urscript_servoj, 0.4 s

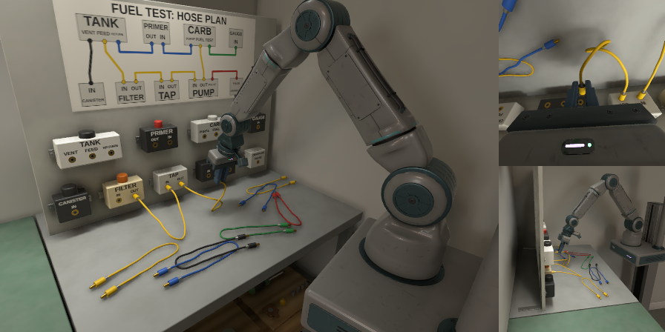R joints -1 35 -4 107 -3 18 12, 632 -41 97, 35 -8 -94, 21 98 0, 12. Torso joints 600. Camera 2 610 509, 57 -73 -37, -78 -63 4
servoj([-0.0099, 0.6171, -0.0755, 1.8613, -0.0540, 0.3086, 0.2161])
rq_move(226)
set_torso([0.600])

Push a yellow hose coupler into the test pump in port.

servoj([0.0647, 0.7082, -0.0293, 1.7269, -0.0550, 0.3460, 0.1460])
rq_move(254)
